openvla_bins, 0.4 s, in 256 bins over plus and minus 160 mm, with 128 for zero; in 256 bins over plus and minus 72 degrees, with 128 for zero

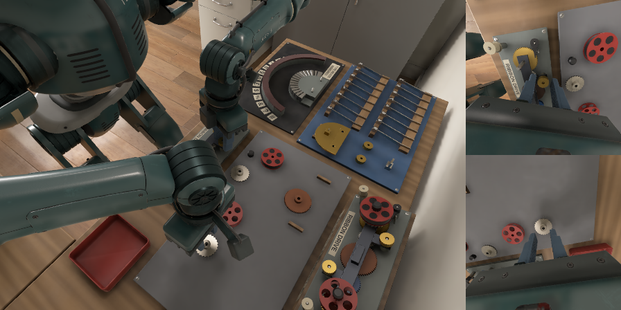R -49 141 504, -2 58 82, -57 66 -48, 27. L -22 -35 653, -2 58 81, 55 69 -47, 30. Base. Camera 550, 2 -58 -81

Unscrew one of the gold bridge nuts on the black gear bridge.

128 128 128 128 128 128 62 128 128 128 126 176 196 62 128 128 128
